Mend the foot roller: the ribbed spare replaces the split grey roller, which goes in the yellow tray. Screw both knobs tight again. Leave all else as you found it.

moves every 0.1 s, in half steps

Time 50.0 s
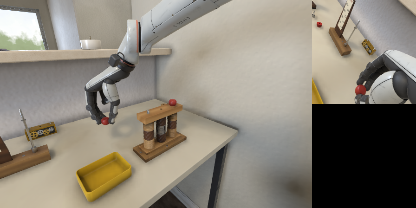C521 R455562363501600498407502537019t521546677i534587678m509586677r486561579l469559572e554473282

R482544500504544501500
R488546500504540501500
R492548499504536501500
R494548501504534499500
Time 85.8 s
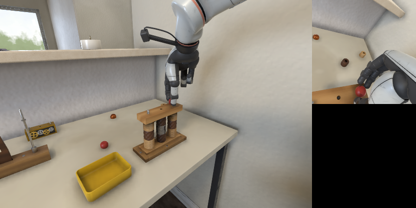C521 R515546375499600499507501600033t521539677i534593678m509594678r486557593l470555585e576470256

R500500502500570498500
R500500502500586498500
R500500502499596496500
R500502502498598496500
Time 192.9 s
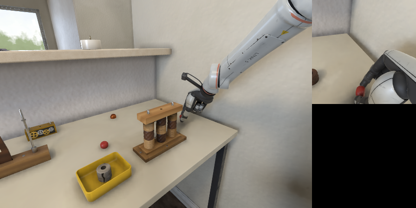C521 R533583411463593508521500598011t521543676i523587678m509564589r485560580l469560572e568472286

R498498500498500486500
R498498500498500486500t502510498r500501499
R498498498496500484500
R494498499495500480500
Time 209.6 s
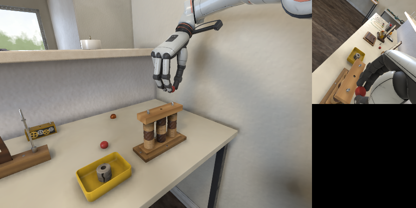C521 R514536380500600502423501437020t522543676i534585678m509585678r485561580l469559573e561480304

R490528481496480501500
R497526494496488501500
R499516496t500513497i499494498m500492497r500501499
Rt500510498i499495499m500493497
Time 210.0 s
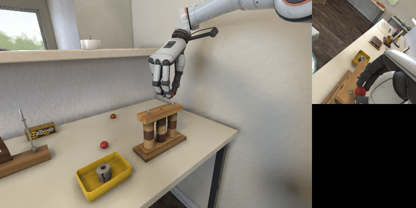C521 R512541378500600500430500429020t521543676i534585678m509585678r485561580l469559573e559480306

hold
Rt500511497
hold
hold
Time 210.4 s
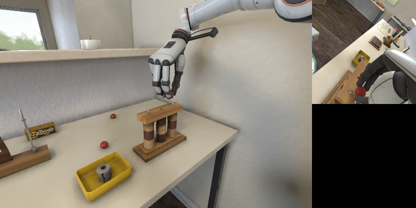C521 R512541378500600500430500429021t521542676i534584678m509585678r486561579l469559572e559481306

R503500496
R505502493
R507502491
R509502491
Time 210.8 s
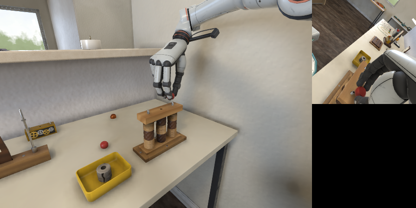C521 R513542377500600500430500429021t521542676i534584678m509585678r486561579l469559572e560480305

R509502491
R507502491
R507502491500498500500
R505502493
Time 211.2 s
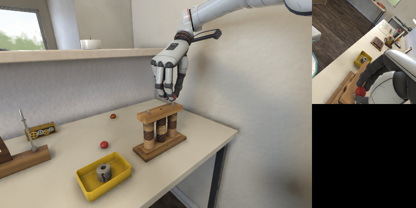C521 R515543375500600500430500428021t521542676i534584678m509585678r486561579l469559572e560479303

R503504496
R502504498
R502504498
R502506498
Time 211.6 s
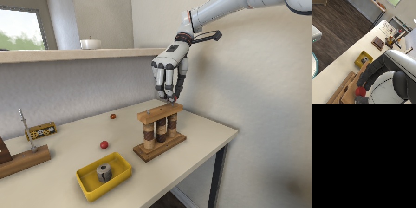C521 R515544375500600500430500428021t521542676i534584678m509585678r486561579l469559572e561479303

R502508498
R502510498
R502510498
R502510500
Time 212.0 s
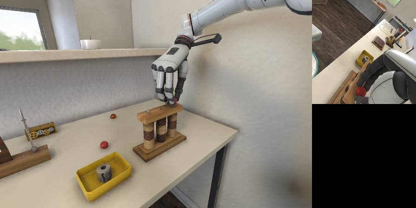C521 R515547375500600500430500428021t521542676i534584678m509585678r486561579l469559572e561479303

R500508500
Rt500513497i499495498
R502504498t501515496i499494498m499492497
R502498498t501516496i499493498
hold
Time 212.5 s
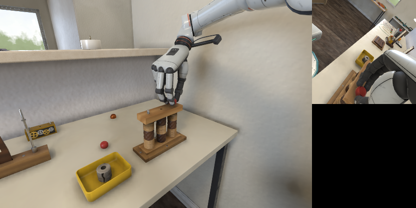C521 R515547375500600500430500428020t521543676i534584678m508585678r486561579l469559572e561479303

hold
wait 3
R502498498500522500500t500511497i499496498m500494498l500501499
R502498498500548500500
R501498496500568500500
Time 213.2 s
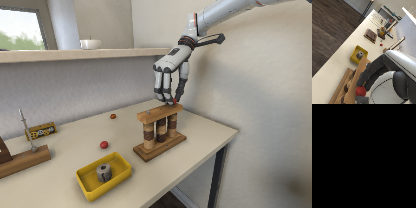C521 R515547375501600499415500447020t520543676i534584677m508585678r486561579l468560572e562477299

R499498496502582502500t502514496i499494498m500493497
R499496496502588502500t503516496m500492496l501499501
R499496496502590502500i498494498
R499496496504586501500t504516496
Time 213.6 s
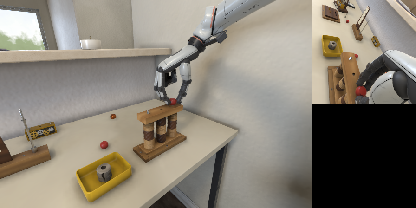C521 R515548375501600498401501510019t519543676i534584677m508585677r486561579l469559572e567471280

R499496496504576501500m500492497
R498496498504570501500
R498496498504566501500
R498496496504558501500
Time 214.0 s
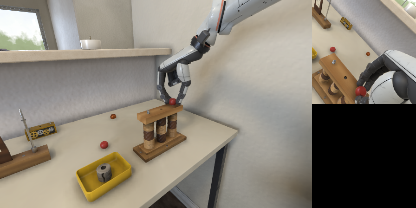C521 R515548375500600499419501558020t520543676i533584677m508585678r486561579l469559572e571469264

R498496496502552502500
R498496498502550500500
R498496498502550500500
R498496498502548500500
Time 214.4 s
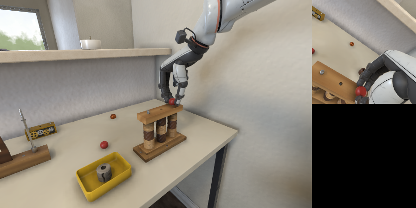C521 R515548375500600499446501584020t520544676i533584677m508585678r486561579l469559572e574470256

R498496498502548500500
R496496499502548500500
R496498499502548500500
R498498498500552500500
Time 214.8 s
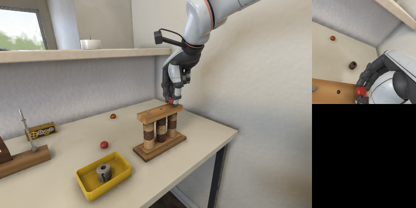C521 R515548375500600500480500598019t519544676i533584677m508585678r486561579l469559572e576470254

R498498500500556500500
R496498501500558498500
R496498501500564498500t505515496i499493498
R498498500500580498500
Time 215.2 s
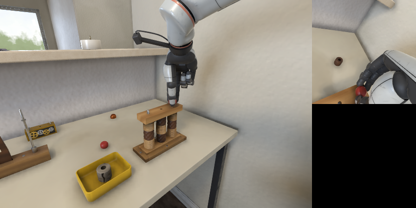C521 R515548375499600500520500598020t520544676i533585677m508585678r486561579l469559572e574469259

R498498500500594498500
R498498502500598498500
R498500502498600498500
R500500500498600498500
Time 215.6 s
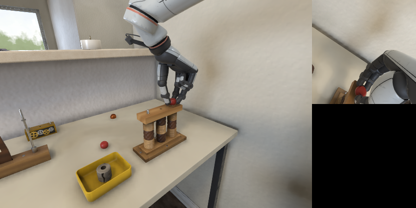C521 R515547376499600501580500560020t521544676i534585678m508585678r486561579l469559572e561470275

R500500500498598498500
R500500500498596500500
R502500500496594501500
R502500500496582501500
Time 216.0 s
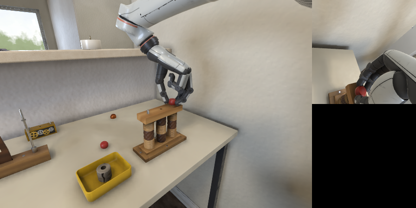C521 R515547375500600501599500484020t521544676i534585678m508585678r486561579l469559572e547477293

R502500500498564500500
R502500498498540500500
R502500498498516500500
hold
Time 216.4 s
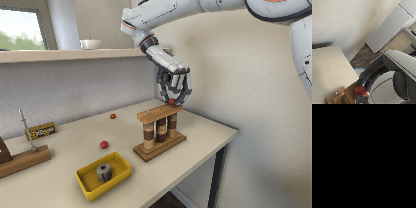C521 R515547375500600500592500460020t522544676i534585678m508584678r486561579l469559572e544482300

Rt502512497m500493497
Rt501509498i499494498m500495498
R500498500t501504499i499497499m500497499
R500496500t500501500i500501500m499500500
R502496498500486500500t500499500m500501500
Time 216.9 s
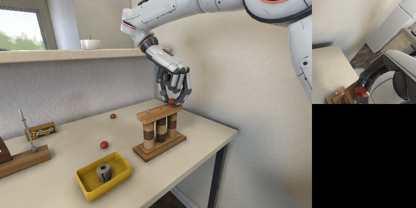C521 R515547375500600500592500460021t522543676i534586678m508585678r486561579l469559572e544482301

R501496496500464500500t500499500i500501500m500502500
R501496496500440500500t500498500i500502500m501502500
R502496498502422500500t500497500i500503500m500503500
R502496498502412502500t500495500i500506500m500507500r500499502l500499502
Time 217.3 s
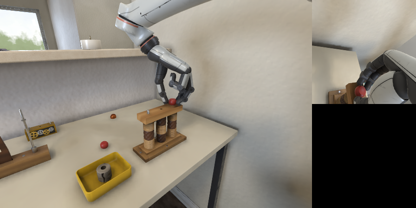C521 R515547375500600499600500509028t522540676i534589678m508589678r486561579l469559572e548477291

R502496498502406502500t500497500m500506500r500497509l501497507
R502496498502402500500t500501500r500498506l501498505
R502494498502402502500t500502500r500498509l501498508
R504494499502402502500r500499507l501499506
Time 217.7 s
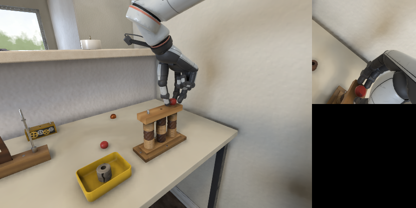C521 R515547375501600498574501567034t522539677i534594678m509594678r486558587l469556579e562470274

R504496499504402501500r500499506l501499505
R504496499504404503500
R504494499504418503500l501500501
R502496500504432501500i499500500r500500501
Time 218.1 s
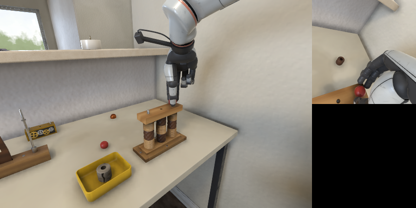C521 R515547375501600499507501600033t522539677i534594678m509594678r486558593l470555584e574469259

R502498500502440502500
R502498500502444502500
R502496502502448504500
R504496501500452502500
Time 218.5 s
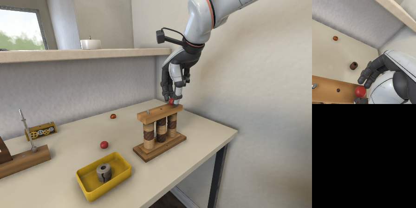C521 R515547375501600500466501594033t522539677i533594678m509594678r486558594l470555584e576470254

R504498501500452502500
R502500500500452502500
R502500500500452502500
R500498502500452502500
